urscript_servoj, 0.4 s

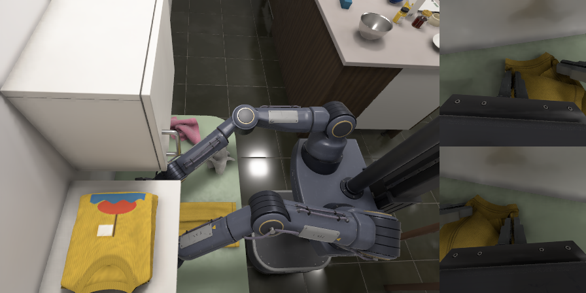R joints 2 93 52 38 -94 27 26, 801 45 821, 69 34 -64, 39 -92 -7, 4. L joints -12 81 -46 49 -85 -32 97, 804 159 819, 71 -30 -64, -34 -94 6, 5. Torso joints 506. Base. Camera 573 325 1735, -10 -51 -85, -100 4 9
servoj([0.0363, 1.6146, 0.9005, 0.6626, -1.6413, 0.4777, 0.4581]) # right
rq_move(245) # right
servoj([-0.2014, 1.4150, -0.8027, 0.8606, -1.4854, -0.5533, 1.6918]) # left
rq_move(243) # left
set_torso([0.506])
set_base([0.000, 0.000, 0.0000])

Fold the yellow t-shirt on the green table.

servoj([0.0492, 1.5829, 0.8558, 0.7301, -1.7168, 0.4377, 0.5768]) # right
rq_move(240) # right
servoj([-0.2128, 1.3904, -0.7890, 0.9145, -1.3972, -0.5515, 1.5864]) # left
rq_move(239) # left
set_torso([0.505])
